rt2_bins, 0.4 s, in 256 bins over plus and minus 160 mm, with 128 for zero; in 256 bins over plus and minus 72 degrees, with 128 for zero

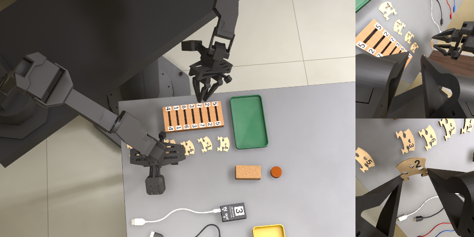R 477 -227 77, 7 23 -97, 60 76 23, 45. L 415 -45 156, 31 -60 -74, -7 -79 61, 22. Camera 847 -496 1688, -26 22 -94, 63 78 1

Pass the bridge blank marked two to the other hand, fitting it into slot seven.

0 111 185 142 153 155 84 99 128 128 128 128 128 128 170
